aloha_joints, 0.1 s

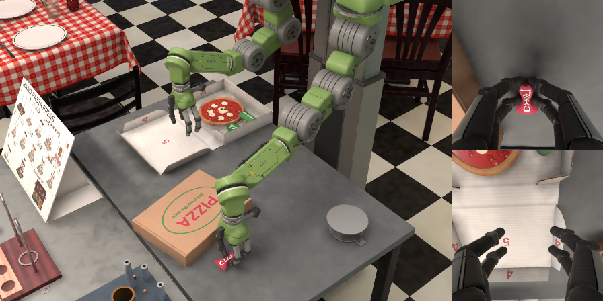R joints -4 -24 85 53 117 151 31, 471 -170 96, 0 0 -100, 0 100 0, 75, tips 18 -45 147, 18 45 147, -18 45 147, -18 -45 147. L joints 15 37 36 18 35 -109 -70, 639 347 18, 0 0 -100, 1 100 0, 7, tips 19 8 147, 18 -15 148, -18 -17 148, -18 15 147. Torso joints 674. Base. Camera 1223 1195 1241, -43 -64 -63, -81 58 -3
[0.263, 0.638, 0.620, 0.311, 0.615, -1.904, -1.230, 0.05, 0.019, 0.008, 0.147, 0.018, -0.015, 0.148, -0.018, -0.017, 0.148, -0.018, 0.015, 0.147, -0.070, -0.419, 1.481, 0.932, 2.043, 2.642, 0.538, 0.59, 0.018, -0.045, 0.147, 0.018, 0.045, 0.147, -0.018, 0.045, 0.147, -0.018, -0.045, 0.147, 0.674, 0.000, 0.000, 0.000]

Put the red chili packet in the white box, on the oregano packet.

[0.263, 0.621, 0.690, 0.301, 0.646, -1.966, -1.199, 0.00, 0.019, 0.002, 0.146, 0.018, -0.008, 0.147, -0.018, -0.015, 0.147, -0.018, 0.012, 0.147, -0.070, -0.421, 1.482, 0.933, 2.043, 2.642, 0.537, 0.59, 0.018, -0.045, 0.147, 0.018, 0.046, 0.147, -0.018, 0.045, 0.147, -0.018, -0.046, 0.147, 0.674, 0.000, 0.000, 0.000]
